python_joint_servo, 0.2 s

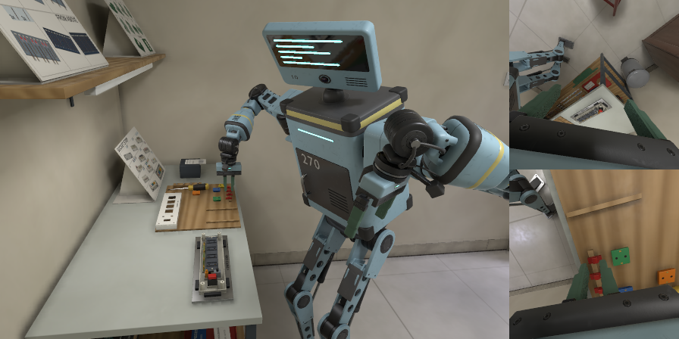R joints 75 108 -95 132 -110 55 -35, 210 -479 73, 1 0 -100, 91 -42 1, 20. L joints 10 93 34 119 116 -99 -44, 340 401 362, 4 -25 -97, 98 18 0, 110. Torso joints 464. Base. Camera 881 819 715, -50 -79 -35, -85 52 2
right.servo_j([1.307, 1.885, -1.654, 2.307, -1.917, 0.967, -0.618])
right.gripper.move(0.020)
left.servo_j([0.168, 1.631, 0.590, 2.072, 2.025, -1.730, -0.769])
left.gripper.move(0.110)
torso.move(0.464)
base.move(0.000, 0.000, 0.000)

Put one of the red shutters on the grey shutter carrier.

right.servo_j([1.301, 1.899, -1.656, 2.299, -1.909, 0.957, -0.638])
left.servo_j([0.168, 1.632, 0.590, 2.072, 2.026, -1.730, -0.769])
